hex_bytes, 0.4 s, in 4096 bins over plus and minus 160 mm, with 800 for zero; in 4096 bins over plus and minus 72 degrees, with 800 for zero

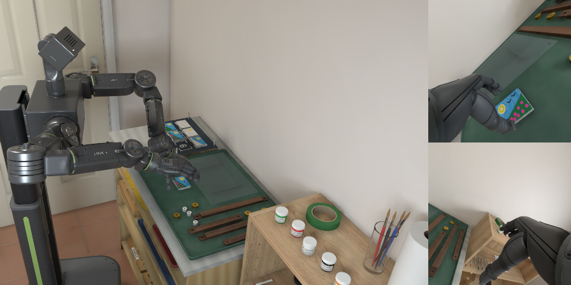R -53 843 1127, 42 91 5, 90 -42 10, 81, tips 13 -10 103, 18 89 104, 3 90 105, -11 90 102, -24 88 86. L -80 1109 1526, 0 100 0, -90 0 -45, 60, tips 12 -3 104, 20 -76 106, 5 -76 105, -9 -34 55, -18 -33 50. Base. Camera 2000, 3 52 85, 100 -6 0

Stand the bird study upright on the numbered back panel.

8008008008008008000008008008008008008008008008008008008008008008008047F493D8008008003EE800800800800800800800800800800800800800800800800800800
